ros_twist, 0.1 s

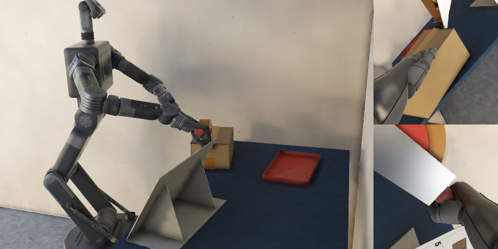R 580 -478 944, 34 -34 -88, 94 19 29, 0, tips 38 65 102, 21 41 66, 5 40 65, -10 36 62, -23 34 59. L 470 -90 862, 14 -9 -99, -80 58 -16, 29, tips 56 -104 74, 27 -143 97, -2 -152 104, -17 -145 97, -40 -123 85. Base. Camera 610 -2192 1592, -6 95 -30, 100 5 -4

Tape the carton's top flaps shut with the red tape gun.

right_twist: {linear: {x: -0.002, y: -0.001, z: -0.058}, angular: {x: 0.00, y: 0.00, z: 0.00}}
right_gripper: {position: 0.000}
right_thumb: {thumb_x: 0.000, thumb_y: 0.000, thumb_z: 0.000}
right_index: {index_x: 0.000, index_y: 0.000, index_z: 0.000}
right_middle: {middle_x: 0.000, middle_y: 0.000, middle_z: 0.000}
right_ring: {ring_x: 0.000, ring_y: 0.000, ring_z: 0.000}
right_little: {little_x: 0.000, little_y: 0.000, little_z: 0.000}
left_twist: {linear: {x: 0.000, y: 0.000, z: 0.000}, angular: {x: 0.00, y: 0.00, z: 0.00}}
left_gripper: {position: 0.014}
left_thumb: {thumb_x: 0.000, thumb_y: 0.000, thumb_z: 0.000}
left_index: {index_x: 0.000, index_y: 0.000, index_z: 0.000}
left_middle: {middle_x: 0.013, middle_y: -0.006, middle_z: 0.004}
left_ring: {ring_x: 0.000, ring_y: 0.000, ring_z: 0.000}
left_little: {little_x: 0.000, little_y: 0.000, little_z: 0.000}
cmd_vel: {linear: {x: 0.000, y: 0.000}, angular: {z: 0.00}}
